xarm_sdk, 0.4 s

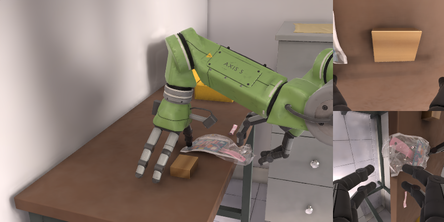R 491 69 791, 58 20 -79, 74 26 62, 49, tips 19 -33 146, 18 33 146, -18 33 146, -18 -33 146. L 611 249 788, 14 13 -98, -33 94 8, 126, tips 18 101 127, 18 -103 128, -18 -100 130, -18 100 130. Base. Camera 138 773 1175, 62 -70 -35, -76 -65 -3
right.set_servo_cartesian([490.8, 69.4, 791.1, 141.9, 0.0, 109.2])
right.set_gripper_position(333)
right.move_thumb(18.7, -32.8, 146.4)
right.move_index(18.4, 32.6, 146.3)
right.move_middle(-18.4, 32.8, 146.3)
right.move_ring(-18.4, -32.6, 146.3)
left.set_servo_cartesian([610.7, 248.5, 788.1, 175.3, 9.8, -161.6])
left.set_gripper_position(850)
left.move_thumb(18.4, 101.3, 127.0)
left.move_index(18.4, -102.7, 128.2)
left.move_middle(-18.4, -100.2, 130.0)
left.move_ring(-18.4, 100.3, 129.9)
base.move(0.0, 0.0, 0.0)

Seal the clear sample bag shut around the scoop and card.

right.set_servo_cartesian([507.8, 75.0, 790.4, 141.9, 0.0, 109.2])
right.set_gripper_position(334)
right.move_thumb(18.7, -32.5, 146.4)
right.move_index(18.4, 32.5, 146.4)
right.move_middle(-18.4, 33.1, 146.4)
right.move_ring(-18.4, -32.4, 146.4)
left.set_servo_cartesian([610.8, 248.5, 786.6, 174.9, 9.9, -161.8])
left.move_thumb(18.4, 101.9, 126.4)
left.move_index(18.4, -102.7, 129.2)
left.move_middle(-18.4, -102.3, 128.0)
left.move_ring(-18.4, 102.2, 128.2)
base.move(0.0, 0.1, 0.0)
